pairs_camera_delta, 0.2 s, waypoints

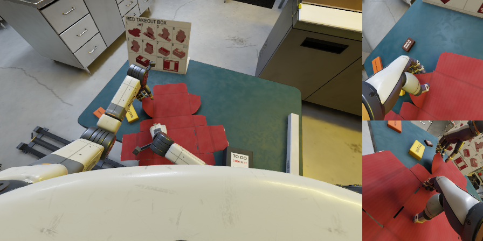R -124 96 733, 0 46 89, -37 -83 42, 89, tips 11 -8 123, 21 98 125, 4 95 124, -12 99 122, -28 99 105. L -188 -137 808, 36 54 76, 77 29 -57, 30, tips 15 -24 124, 21 -67 125, 4 -70 125, -12 -71 122, -28 -73 109. Base. Head 0 62. Camera 1457, 0 -47 -88

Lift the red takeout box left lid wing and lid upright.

R: position x=+3 y=+8 z=+10 rotation rx=-0.6 ry=+0.5 rz=+0.2 grip=-3 thumb thumb_x=+4 thumb_y=+4 thumb_z=+2 index index_x=+0 index_y=+0 index_z=+0 middle middle_x=+0 middle_y=+3 middle_z=+2 ring ring_x=+0 ring_y=+0 ring_z=+0 little little_x=+0 little_y=+1 little_z=+0 | L: position x=+0 y=+8 z=-3 rotation rx=-0.5 ry=+4.1 rz=+9.7 grip=-14 thumb thumb_x=+0 thumb_y=+0 thumb_z=+0 index index_x=-1 index_y=+0 index_z=+1 middle middle_x=+1 middle_y=+5 middle_z=-2 little little_x=+0 little_y=+0 little_z=+0 | base forward=+0 left=+0 turn_left=+0.0
